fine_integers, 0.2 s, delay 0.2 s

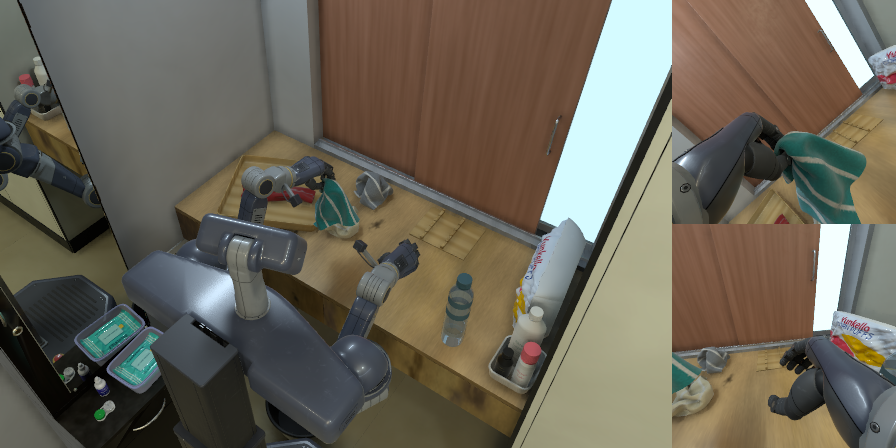R 539 -4 1006, 49 53 -69, 86 -43 29, 50, tips 15 15 124, 21 80 125, 4 80 125, -12 80 122, -27 82 109. L 568 243 1103, 51 -13 -85, -82 21 -53, 0, tips 17 -46 121, 20 -61 126, 4 -58 125, -13 -53 121, -27 -55 109. Base. Camera -410 -548 2235, 55 43 -72, 60 -80 -1
53908,-415,100633,-22485,-15837,-11472,4952,1508,1501,12396,2099,7951,12536,433,7954,12525,-1208,7957,12160,-2734,8190,10903,56806,24316,110338,-16714,21599,-6202,0,1709,-4616,12093,2025,-6072,12580,442,-5797,12491,-1255,-5303,12141,-2714,-5489,10894,0,0,0

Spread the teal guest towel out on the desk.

52986,-1814,101467,-23555,-12111,-12686,4953,1519,1469,12399,2096,7907,12546,433,7972,12529,-1214,8019,12157,-2734,8194,10901,58103,20760,112541,-16417,21210,-6761,11,1804,-6042,11431,1987,-4472,11983,482,-5235,12245,-1256,-5295,12142,-2725,-5527,10895,-9,18,0
